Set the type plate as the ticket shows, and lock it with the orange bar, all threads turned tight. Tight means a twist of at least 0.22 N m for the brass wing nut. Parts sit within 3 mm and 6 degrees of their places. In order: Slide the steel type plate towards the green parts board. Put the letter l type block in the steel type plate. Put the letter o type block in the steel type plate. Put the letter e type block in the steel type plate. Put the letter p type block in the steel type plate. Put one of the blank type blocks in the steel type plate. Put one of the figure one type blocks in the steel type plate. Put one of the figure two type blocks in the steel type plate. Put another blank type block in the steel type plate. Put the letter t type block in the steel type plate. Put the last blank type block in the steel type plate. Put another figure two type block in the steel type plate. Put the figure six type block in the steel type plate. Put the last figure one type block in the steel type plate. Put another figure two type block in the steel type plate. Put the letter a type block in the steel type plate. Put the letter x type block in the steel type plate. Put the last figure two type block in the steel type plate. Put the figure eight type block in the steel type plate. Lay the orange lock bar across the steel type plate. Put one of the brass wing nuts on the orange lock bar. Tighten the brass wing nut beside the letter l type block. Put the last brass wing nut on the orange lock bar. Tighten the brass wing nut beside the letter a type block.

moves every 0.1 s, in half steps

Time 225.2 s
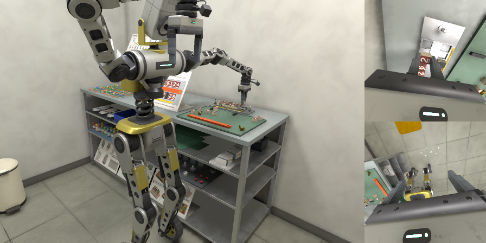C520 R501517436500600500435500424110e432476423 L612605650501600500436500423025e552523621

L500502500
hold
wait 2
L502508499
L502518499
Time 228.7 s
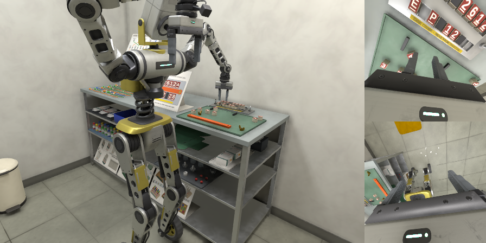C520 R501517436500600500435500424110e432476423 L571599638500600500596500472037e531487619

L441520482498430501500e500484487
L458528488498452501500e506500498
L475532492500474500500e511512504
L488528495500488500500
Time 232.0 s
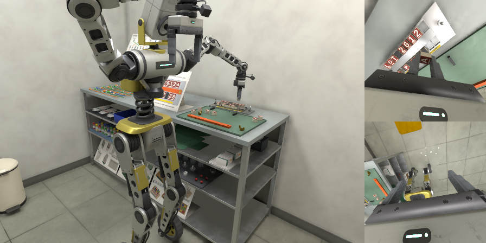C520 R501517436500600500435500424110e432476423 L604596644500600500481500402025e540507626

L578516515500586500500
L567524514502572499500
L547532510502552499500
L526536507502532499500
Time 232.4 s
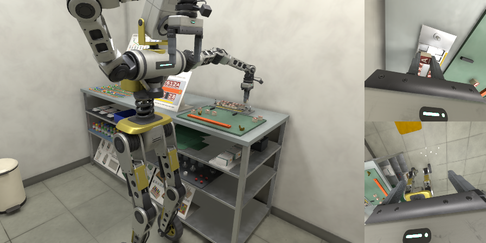C520 R501517436500600500435500424110e432476423 L616601646499600500439499421025e552523620

L513528503
L504516502
L500508503500500500500
hold
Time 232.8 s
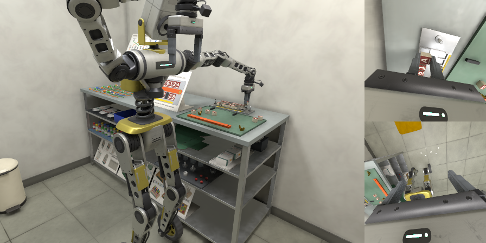C520 R501517436500600500435500424110e432476423 L617605646500600500436500423025e555526618

L500502500
hold
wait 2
L501510502
L501518502
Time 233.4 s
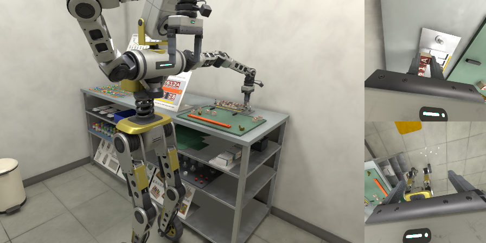C520 R501517436500600500435500424110e432476423 L617606647500600500436499423025e555527618

L500522500
L500520500
L500520500
L500518500
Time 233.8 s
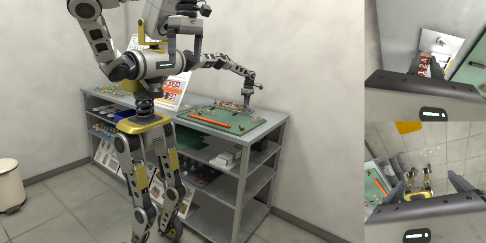C520 R501517436500600500435500424110e432476423 L617611646500600500436499423025e557530616

L500516500
L500510500
L500506500
hold
hold
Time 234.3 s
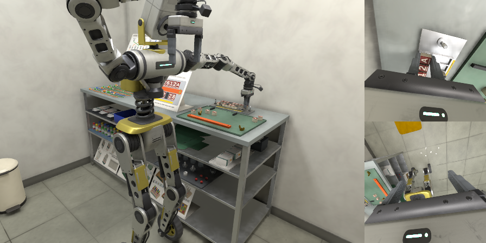C520 R501517436500600500435500424110e432476423 L617612647500600500436500423025e558532615

hold
L500502500500500500510
L500502500500500500509
hold
hold
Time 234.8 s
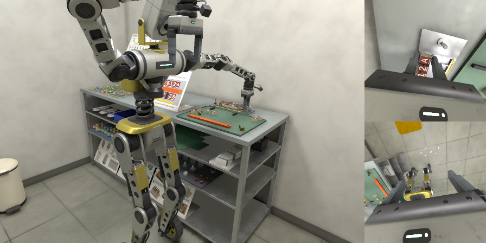C520 R501517436500600500435500424110e432476423 L617613647500600500436500423034e558532615

L500490500
L500472500
L500452487500494500503
L497438466500484500500
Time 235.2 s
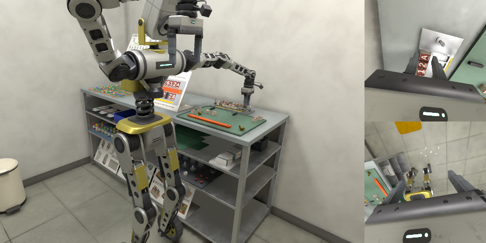C520 R501517436500600500435500424110e432476423 L617607646500600500437500422037e556527618

L496442436500472500500
L495462407500460500500
L494484390500452500500e477474514
L495496385500446500500
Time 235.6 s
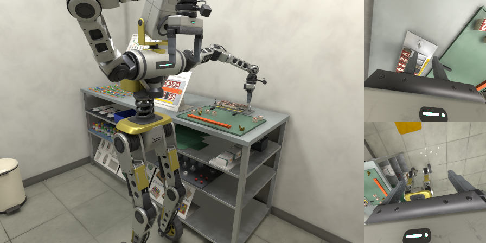C520 R501517436500600500435500424110e432476423 L616598628500600500460500408037e549518622

L493500383498444501500
L492500381498444501500
L492502381500444500500
L493504383500446500500
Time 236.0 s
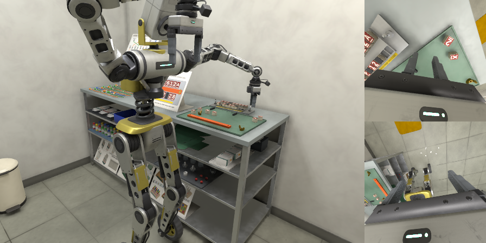C520 R501517436500600500435500424110e432476423 L615598606500600500495500400037e550518621

L494510393497454500500
L497520409497464500500
L497528434500474500500
L498532460500486500500
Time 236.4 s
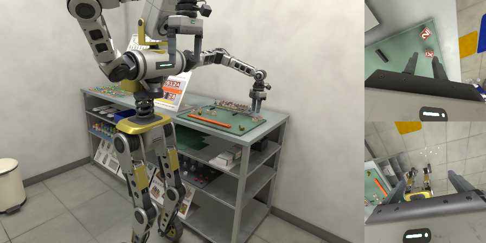C520 R501517436500600500435500424110e432476423 L613602583500600500527500404037e555524618

L497530481500494500500
L498522494
L500512500
hold
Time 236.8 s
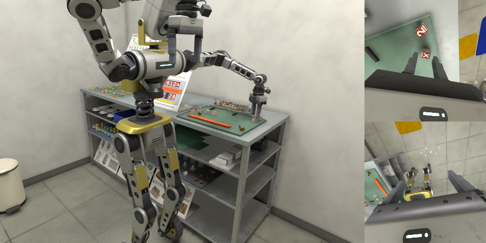C520 R501517436500600500435500424110e432476423 L613607581500600500530500405037e556526617

hold
hold
L500512500
L502524499498498501500
L500530500
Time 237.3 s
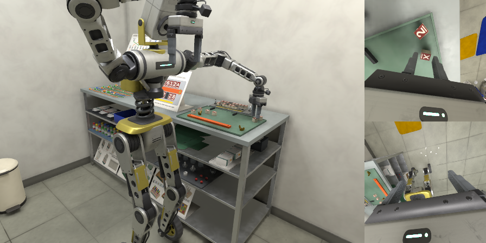C520 R501517436500600500435500424110e432476423 L613609581500600500530500405037e557527616

L500526500
L500516500
L500508500502500499478
hold
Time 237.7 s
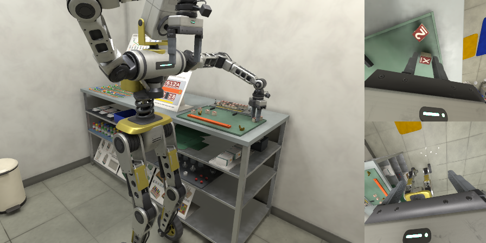C520 R501517436500600500435500424110e432476423 L613613581500600500531500405032e558529616

hold
hold
L500498500
L500480500
L498458501500498500500
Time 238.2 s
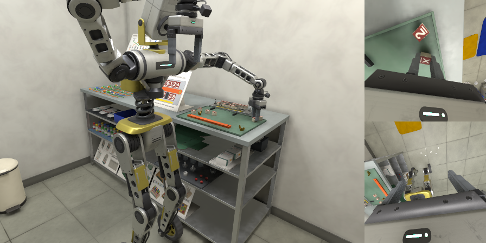C520 R501517436500600500435500424110e432476423 L613612581500600500531500405025e557528616

L493434511500488500500
L488424529498474501500
L475436560498456501500
L459458589500438500500e442434533
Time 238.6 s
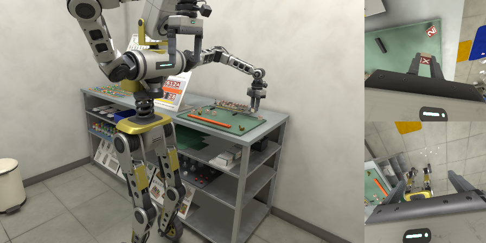C520 R501517436500600500435500424110e432476423 L611599585500600500543500410025e551518621

L449480605500426500500
L448494609500420500500
L449500610501416502500
L451500609501414502500
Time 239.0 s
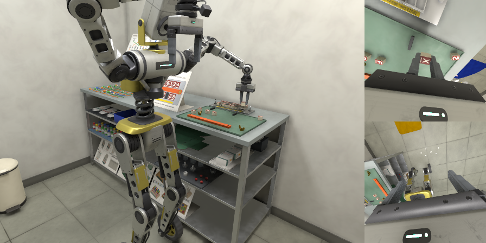C520 R501517436500600500435500424110e432476423 L600595610500600500589500454025e538505626

L452500608500412500500e455468509
L451500606500412500500e458478509
L449500608500414500500e465484508
L451500609500416500500e471488506
